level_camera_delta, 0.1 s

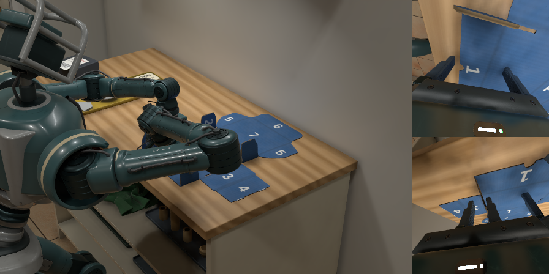R -53 905 1418, 42 87 28, -56 0 83, 26. L -113 945 1543, 2 99 -14, 82 7 57, 108. Base. Camera 964, 0 50 87, 100 0 0

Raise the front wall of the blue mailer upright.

R504501499500499500495 L500509498497501503501 B500500500
